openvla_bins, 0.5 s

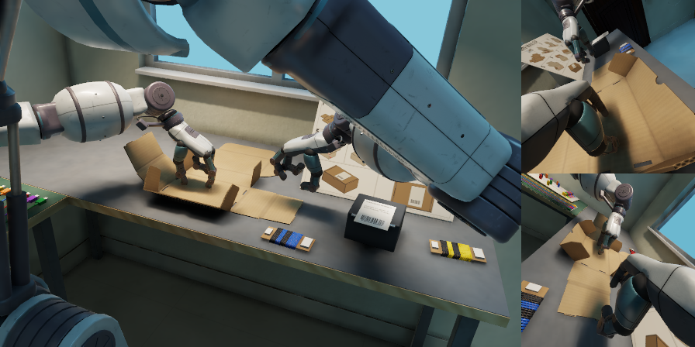R 87 28 1091, -13 86 50, -80 -39 46, 27, tips 24 25 133, 25 91 135, 8 54 93. L -184 21 1182, -5 89 45, -98 -13 16, 32, tips 22 -22 153, 21 -94 154, 9 -55 82. Base. Camera 575, 5 -89 -44

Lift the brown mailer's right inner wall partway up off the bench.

130 158 137 128 126 127 58 128 128 128 128 128 128 128 128 128 128 128 128 128 128 128 37 128 128 128 128 128 128 128 128 128 128 128 128
